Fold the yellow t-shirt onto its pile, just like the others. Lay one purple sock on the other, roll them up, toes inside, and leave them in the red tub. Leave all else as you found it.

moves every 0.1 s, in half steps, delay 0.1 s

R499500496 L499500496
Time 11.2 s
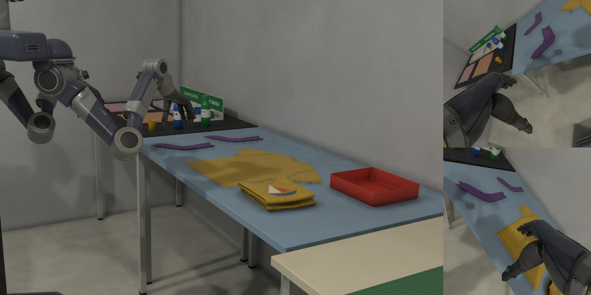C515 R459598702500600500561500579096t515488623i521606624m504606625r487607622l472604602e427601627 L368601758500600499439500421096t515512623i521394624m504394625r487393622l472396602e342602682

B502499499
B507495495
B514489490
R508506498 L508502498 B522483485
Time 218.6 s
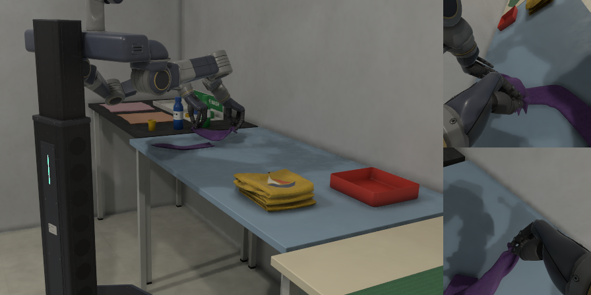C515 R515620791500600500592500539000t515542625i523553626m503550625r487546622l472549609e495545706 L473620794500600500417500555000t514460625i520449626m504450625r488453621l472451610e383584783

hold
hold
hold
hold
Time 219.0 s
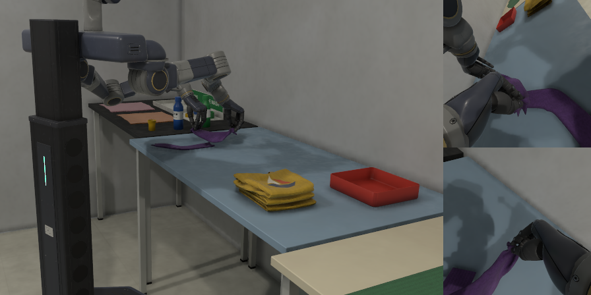C515 R514621790500600500592500538000t515543625i523553626m503550625r487546622l472549609e494546703 L473621793500600500417500555000t514460625i520449626m504450625r488453621l472451610e383583781

hold
hold
hold
hold
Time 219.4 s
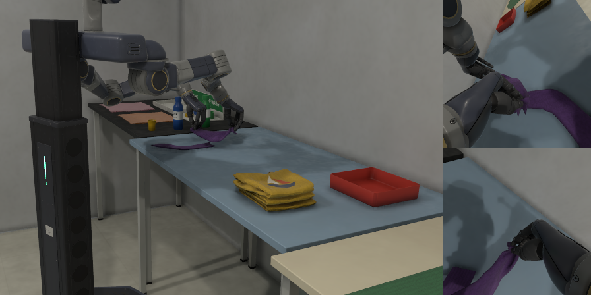C515 R514620789500600500592500538000t515543625i523553626m503550625r487546622l472549609e495545703 L472620792500600500417500555000t514460625i520449626m504450625r488453621l472451610e382584781

hold
hold
R490496494500498500500 L490498493500498500500
R482498495 L480498489
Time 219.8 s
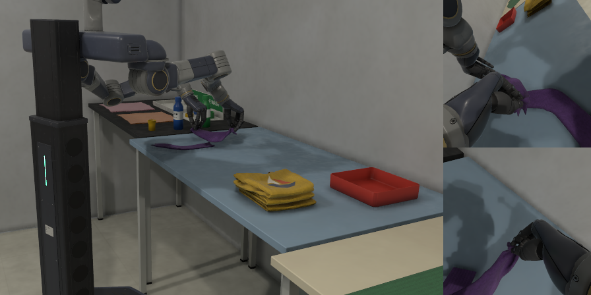C515 R514621789500600500592500538000t515543625i523553626m503550625r487546622l472549609e495545703 L472621792500600500417500555000t514460625i520449626m504450625r488453621l472451610e382584781

R474498495500496500500 L474500489500496500500
R470498496 L471500487500496500500
R469498494500496500500 L469498486500496500500
R467498495500494500500 L467498484500496500500
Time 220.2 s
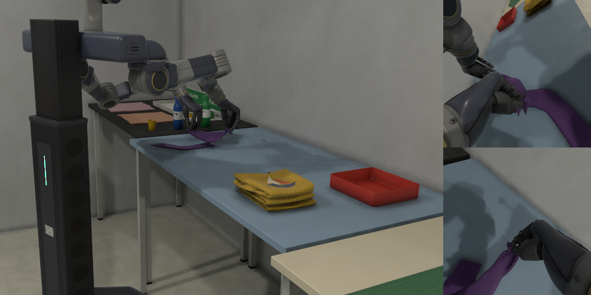C515 R509621788500600500591500541000t515543625i523553626m503550625r487546622l472549609e495544703 L467621790500600500415500553000t514460625i520449626m504450625r488453621l472451610e377587781

R465498493500494500500 L465500485500494500500
R463500494500494500500 L465500485500494500500
R463500494500494500500 L462498484500496500500
R461500494501494502500e493494506 L462498484501496502500
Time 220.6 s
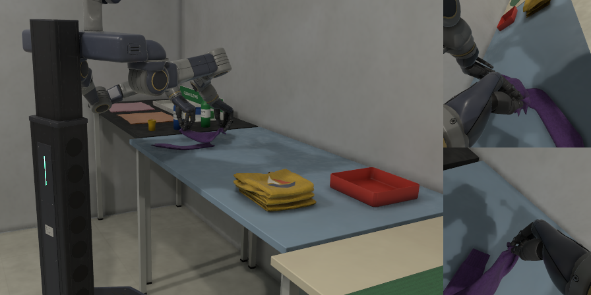C515 R501621788500600500589500545000t515543625i523553626m503550625r487546622l472549609e495543703 L460621787500600500413500549000t514460625i520449626m504450625r488453621l472451610e369592780

R461500494501494502500e491490507 L462500484499494502500
R463500494500494500500e493498506 L463500486498494501500
R465500493500494500500e493500506 L463500487500496500500e466512491
R465500495500496500500 L466500489500496500500e469510492
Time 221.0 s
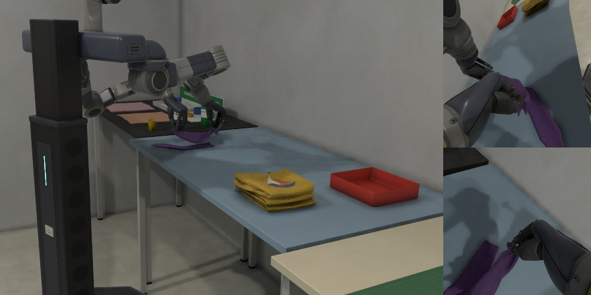C515 R493621787500600500587500549000t515543625i523553626m503550625r487546622l472549609e494541703 L451621784500600500411500546000t514460625i520449626m504450625r488453621l472451610e361596777

R468500497500496500500 L468500490500494500500e473510491
R470502496500496500500 L471502492
R472502497500496500500 L475502492500498500500
R477506498500496500500 L478504496500496500500
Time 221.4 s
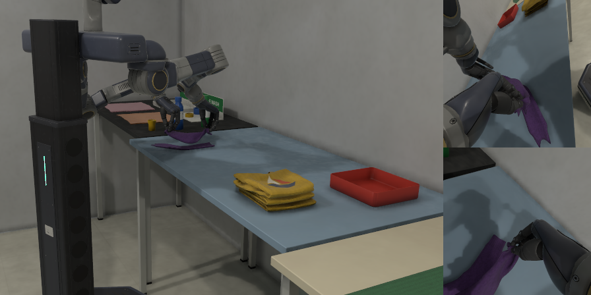C515 R486621786500600500586500552000t515543625i523553626m503550625r487546622l472549609e492540705 L444621782500600500410500543000t514460625i520449626m504450625r488453621l472451610e354599775

R479512498 L479512498
R481518499500498500500 L481518499501498502500
R488518503 L488518503
R496516507 L493518506
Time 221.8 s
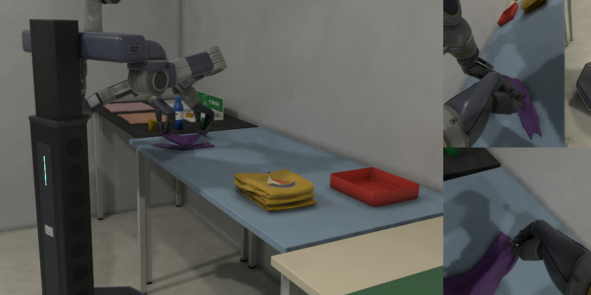C515 R480624786500600500584500554000t515543625i523553626m503550625r487546622l472549609e490542706 L439624782500600500409500541000t514460625i520449626m504450625r488453621l472451610e350602772

R498518509 L497518511
R499518511 L499518513
R499516511 L499516511
R500514508 L500514508
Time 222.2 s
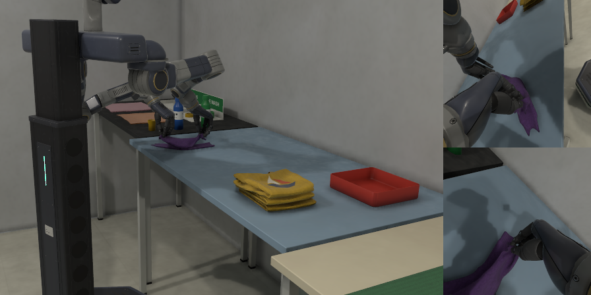C515 R480628789500600500584500554000t515543625i523553626m503550625r487546622l472549609e488546709 L439628785500600500409499541000t514460625i520449626m504450625r488453621l472451610e349603771

R500514506e488508510 L500514508
R500514506 L500514506
R500514506 L499514504
R499514502 L499514502
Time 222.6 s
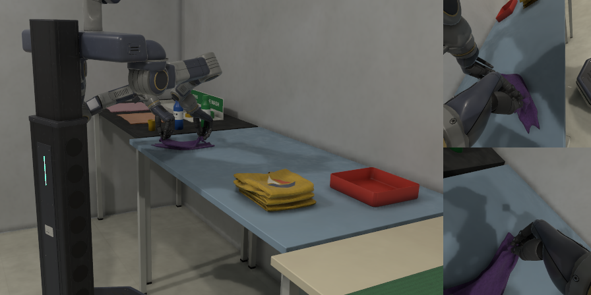C515 R480632791500600500584500554000t515543625i523553626m503550625r487546622l472549609e486548711 L438632787500600500409500541000t514460625i520449626m504450625r488453621l472451610e350603770

R499510502 L499512502
R500510500 L500510500
R500510500 L500508500
R500508500 L500508500
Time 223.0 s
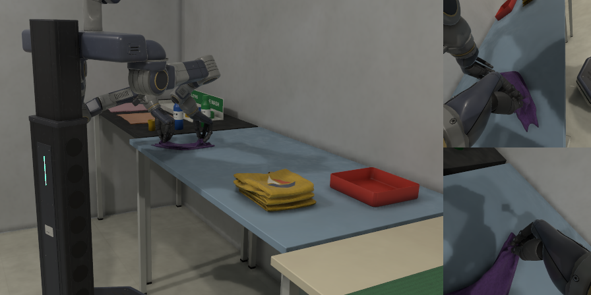C515 R480635792500600500584500554000t515543625i523553626m503550625r487546622l472549609e485550711 L438635788499600500409499541000t514460625i520449626m504450625r488453621l472451610e350604769

R499506498 L499508498
R499506498 L499506498
R501504498 L499504498
R501504498 L501504498
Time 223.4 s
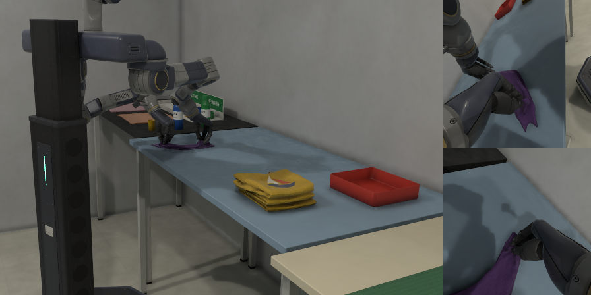C515 R480637793500600500584500554000t515543625i523553626m503550625r487546622l472549609e484552712 L438637788500600500409500541000t514460625i520449626m504450625r488453621l472451610e350605768

hold
hold
hold
hold
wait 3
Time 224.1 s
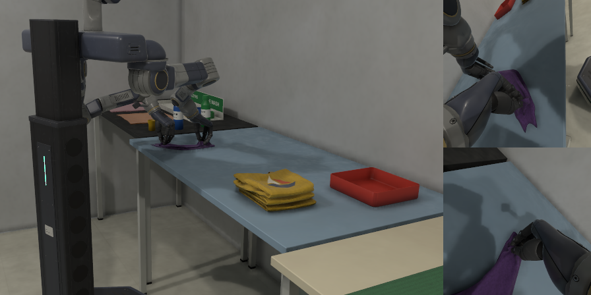C515 R480638793500600500584500554000t515543625i523553626m503550625r487546622l472549609e484552712 L438638788500600500409500541000t514460625i520449626m504450625r488453621l472451610e350605768

R501498498t504529486i497484493m501494497r500503500l500502501 L497498497t505469485i499517492m501506496r499498501l499498500
R504498499t502510494i498498497m501506499r499511501l498512501 L495498497t503488494i500502498m500495499r499492501l498490501
R504500501t500487499i498513500m501513500r499519501l499519501 L496500499t501511499i500485500m500486500r500482501l499480501
R504500499t500479500i498518500m501518500r500520500l500520500 L496500499t501520500i500480500m500482501r500480500l500478500
R504500499t500474501i498518500m500515500r501513499 L496500499t501524500i500480499m501484500r501486500
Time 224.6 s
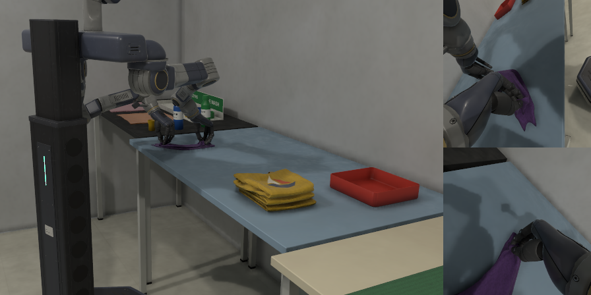C515 R480638793500600500584500554000t515543623i522557625m504556625r487556623l470559610e484553712 L438638788500600500409500541000t514459623i521445626m504445624r487445622l471442611e349605768

R504498501t500485500i499510499m500512500r501508499l501507499 L496498499t500514500i500489499m500489500r500492499l501492499
R504498501t500495500m500506500r500506499l501505499 L496498499t500504500r500494499l501496499
R504500499r500504500 L496498499
R506500498i501500500 L494500500i500501500r500497500
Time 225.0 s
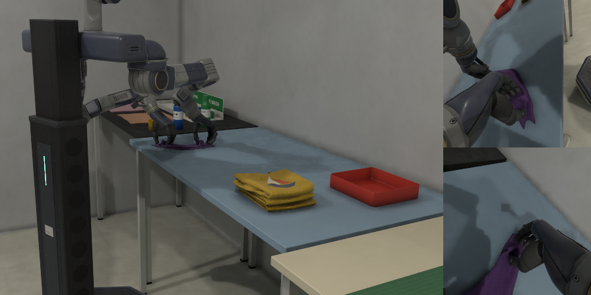C515 R481638794500600500584500554038t515520624i520573625m504573625r487571622l472573610e484553712 L437638789500600500409499541039t515481624i521427625m504428625r488430621l472426610e349605768

R506498500 L494500500t500499500
R504498501 L496500499
R502500499 L496498499
R504500499 L496498499
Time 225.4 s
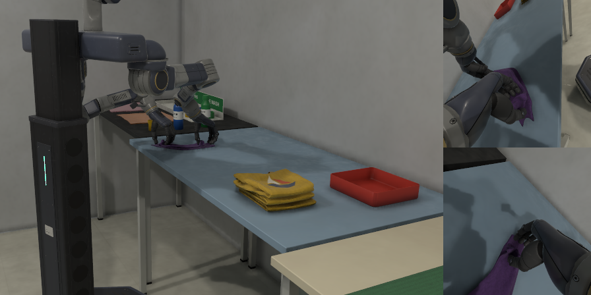C515 R483638794500600500584500554038t515520624i521573625m504573625r487573622l472575609e484554712 L436638789500600500409500541037t515480624i521427625m504427625r487427621l472424609e348606767

R504500499 L496500499
hold
R501498498
hold
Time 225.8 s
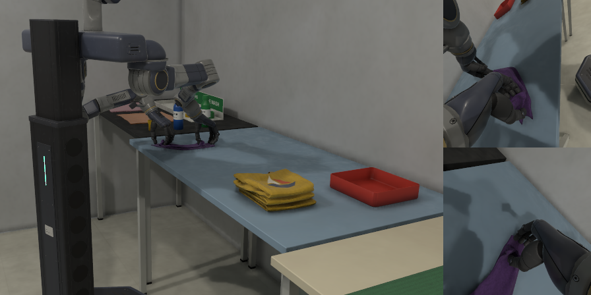C515 R483638795500600500584500554038t515520624i521573625m504573625r487573622l472575609e484554712 L435638790500600500409500541037t515480624i521427625m504427625r487427621l472424609e348606767

hold
R501492498502500499500 L499498498499500498500t500499500i500499500r500505500l500505500
R501486498 L498498499t500492499i500502500m500501500
R501482498503500497500 L496498499499500496500t500497500m500503500r500502500l500502500
R501478498503500495500 L496498499498500494500t500495499m500501500r500502500l500502500
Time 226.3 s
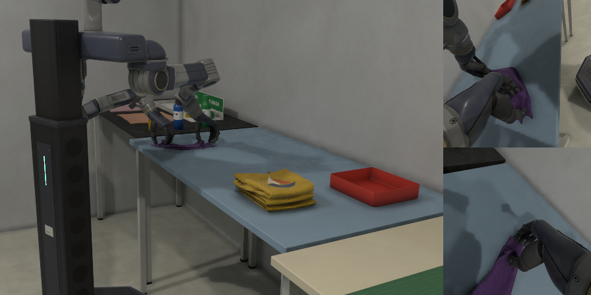C515 R484636795501600501584499554038t515520624i521573625m504573625r487573622l472575609e485553712 L434638790501600500409501541033t515476624i521428625m504427625r488431621l472429609e347606767

R501476498504500493500e499482498 L496498501t501488497i500507499m500504499r500502500l500502500
R501478496504500493500e498482501 L496498501499500496500t500499500i500500501m501500500
R501478496504500493500e498484501 L496500501496500495500t500495499i500502500m500502500r500502500l500502500
R499480496506500492500e499486498 Lt499508502i500498501m500500501r500497500l500497500
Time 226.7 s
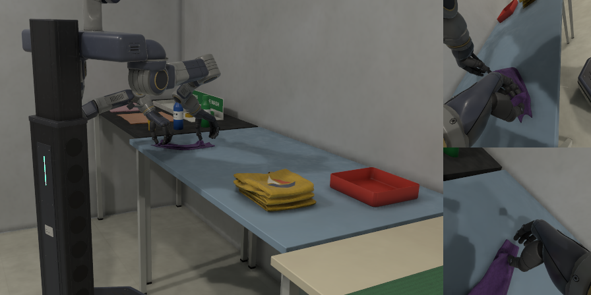C515 R484631795506600504584493554038t515520624i521573625m504573625r487573622l472575609e485549711 L434638790505600498409505541024t516469623i521431625m504430625r488433621l472430609e346607765

R498482494506500490500e495488504 L498502499499500496500
R496484495506500490500 L499504498
R496488495504500493500 L499504498499498498500
R499492496503500495500 L499502496499500498500
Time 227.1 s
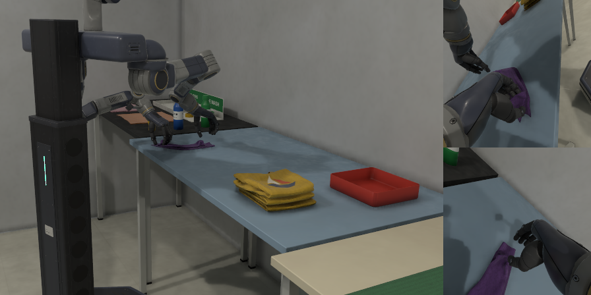C515 R484628795513599508583485553038t515520624i521573625m504573625r487573622l472575609e485546712 L433639790507600497409508540030t515475624i521431626m504430625r488430621l472427609e346608764

hold
R499498498502500499500 L499502498
hold
Lt501502500
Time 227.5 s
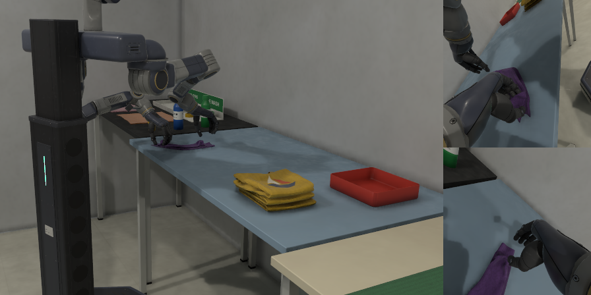C515 R484627794515598509583482553038t515520624i521573625m504573625r487573622l472575609e484545712 L433639790508600497409509540030t515475624i521431626m504430625r487430621l472427609e346608764

R499500496t500505500i500497500m500496500r500495500l500496500
R495502497499500502500i500496500l500495500
R491504496495500505500t500505500m500496500
R487508497494500508500i500496500m500497500 Lt501502501
R484510496494500510500t500505499i499499500m500499500
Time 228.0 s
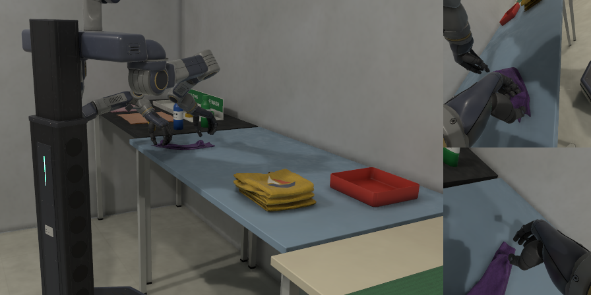C515 R483628794513599508583485553029t515525624i521570625m504569625r487569622l472571609e484546712 L433639790508600497409508540030t515476624i521431626m504430625r488430621l472427609e346608764

R484514496494500510500t500501500i500498500m500499500
R489518497494500510500t500504499i500499500 Lt501503501
R491520498494500510500t501508498i500496499m500498499
R495522497494500510500t500498500i500500501m500499500
